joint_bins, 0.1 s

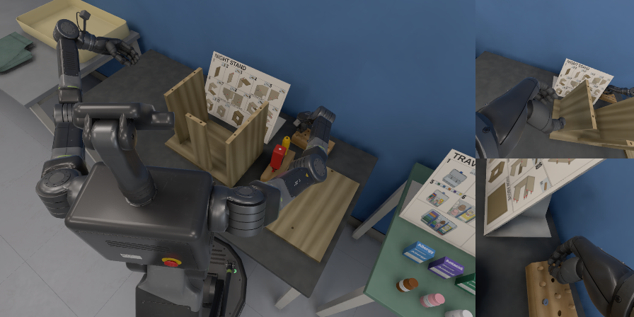R joints 56 37 -34 37 73 -54 -43, 632 -445 62, 1 0 -100, 94 35 1, 0, tips 15 41 123, 23 54 125, 6 56 124, -10 41 58, -22 41 52. L joints 78 27 -10 46 71 -100 20, 619 268 396, -29 -76 -58, -95 17 25, 44, tips 15 -17 124, 21 -77 126, 4 -76 125, -13 -77 122, -28 -79 109. Torso joints 286. Base. Camera -237 -235 1050, 56 6 -83, 11 -99 0

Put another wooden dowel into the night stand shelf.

128 130 128 133 127 126 132 0 128 128 128 128 128 128 128 128 128 128 128 128 128 128 128 128 128 128 128 128 128 128 118 128 128 128 128 128 128 128 128 128 128 128 128 128 128 128 128 128 128 128
